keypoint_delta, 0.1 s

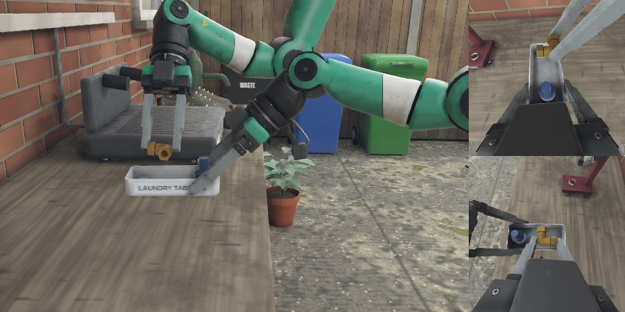R -120 213 725, -3 81 -59, -100 0 5, 40. L -57 264 703, -72 69 -2, -3 -1 100, 68. Base. Camera 394, 0 31 95, 100 -1 0

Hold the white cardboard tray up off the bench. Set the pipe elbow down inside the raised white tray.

R513495487502498503520498494 L500500500500500494499500506 B500500500
